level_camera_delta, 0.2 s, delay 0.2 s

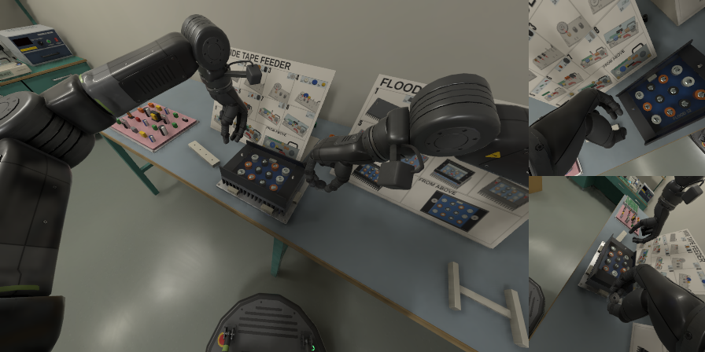R 124 313 237, 1 100 -1, -78 1 63, 18, tips 15 29 125, 24 62 126, 6 63 125, -10 43 56, -22 42 51. L -96 315 401, -25 91 -34, -45 -42 -78, 23, tips 15 -28 124, 23 -66 125, 7 -66 126, -10 -41 66, -21 -40 59. Base. Head 4 42. Camera 454, -1 77 64, 100 1 0

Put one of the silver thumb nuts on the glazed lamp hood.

R504499496500500500485t502512497i498490497m500497498r500499500l500500500 L504497496501500500501t500500500i500500500m500500499r500500500l500500500 B515524496
